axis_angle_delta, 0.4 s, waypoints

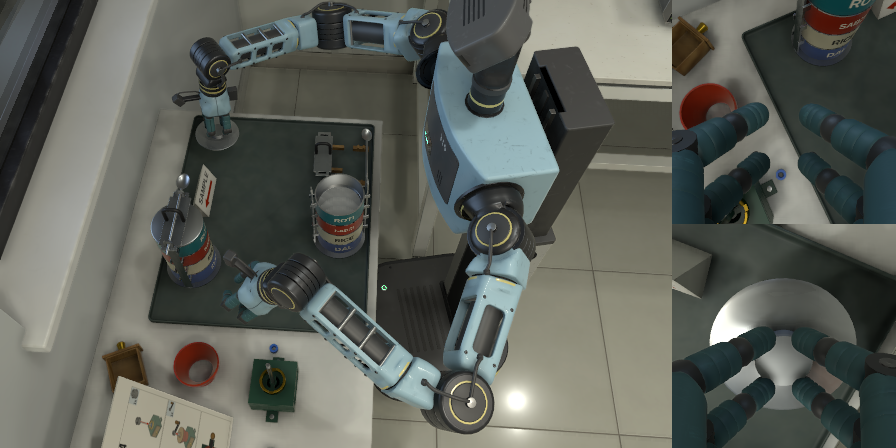R 564 -293 94, 11 1 -99, 16 -99 0, 9, tips 19 -12 129, 19 12 130, -19 13 130, -19 -14 130. L 521 212 236, 45 -35 -82, -62 -79 0, 18, tips 18 17 131, 19 -17 131, -19 -17 131, -19 17 131. Base. Camera 422 682 1260, -8 -50 -87, -99 15 0

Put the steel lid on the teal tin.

right position: -6.3 7.2 7.2; rotation: -0.03 0.29 0.96 6.3; gripper: 0.0; thumb: -0.1 0.9 -0.4; index: 0.0 -1.5 -0.7; middle: 0.0 -1.5 -0.7; ring: 0.0 1.6 -0.7
left position: 0.0 0.0 0.0; gripper: 1.8; index: 0.0 -0.1 0.0; middle: 0.0 0.0 0.0; ring: 0.0 0.0 0.0
base: 0.0 0.0 0.0
